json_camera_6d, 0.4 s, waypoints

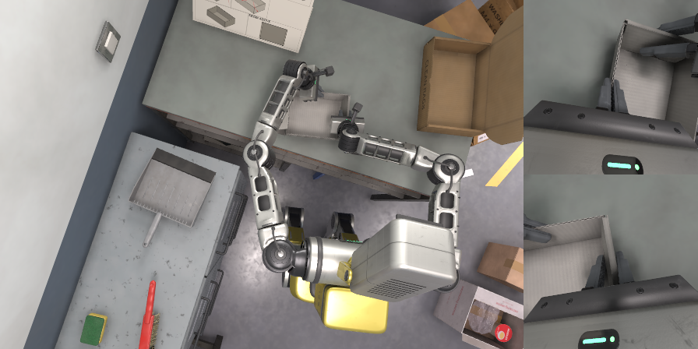R 304 -221 1244, 14 -55 82, 99 8 -11, 21. L 212 -293 1230, 52 14 84, -10 99 -10, 3. Base. Camera 1256, 1 -7 -100
{"right": {"position": [0.304, -0.221, 1.244], "rotation": [0.010, -0.829, -0.560, 0.991, 0.085, -0.108], "gripper": 0.021}, "left": {"position": [0.212, -0.293, 1.230], "rotation": [0.849, 0.036, -0.528, -0.102, 0.990, -0.097], "gripper": 0.003}, "base": [0.000, 0.000, 0.000]}

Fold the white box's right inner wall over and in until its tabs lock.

{"right": {"position": [0.306, -0.222, 1.248], "rotation": [0.006, -0.822, -0.570, 0.991, 0.080, -0.106], "gripper": 0.009}, "left": {"position": [0.211, -0.294, 1.233], "rotation": [0.850, 0.035, -0.526, -0.100, 0.990, -0.096], "gripper": 0.005}, "base": [0.000, 0.000, 0.000]}
